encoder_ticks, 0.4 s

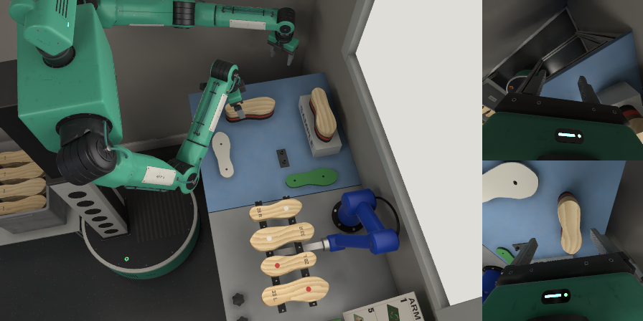R joints 28 -6 -48 92 8 -106 50, 528 86 138, 22 0 -97, 0 100 0, 110. L joints 53 20 -44 52 45 -89 -118, 744 275 101, 0 -1 -100, 70 -71 1, 66. Torso joints 839. Camera 345 -787 1547, 9 41 -91, 98 -22 0
2371,1977,1498,3092,2136,841,2620,110,2650,2275,1548,2637,2561,1036,705,66,839

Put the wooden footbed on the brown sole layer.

2341,2024,1450,3217,2062,840,2648,110,2651,2275,1548,2634,2561,1037,703,66,840
